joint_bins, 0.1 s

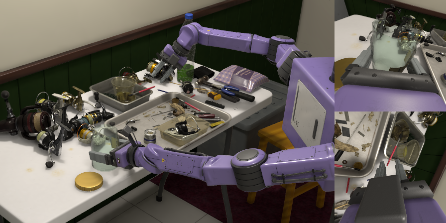R joints 121 108 63 84 77 70 57, 440 -678 104, 58 2 -81, 80 -22 56, 30. L joints 69 -16 81 35 -37 10 116, 674 -243 57, 68 -70 -24, -72 -70 0, 88. Torso joints 639. Camera 749 1263 998, -16 -87 -47, -99 15 4

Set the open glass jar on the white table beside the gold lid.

131 129 126 128 129 126 156 80 127 128 129 127 127 127 128 255 128
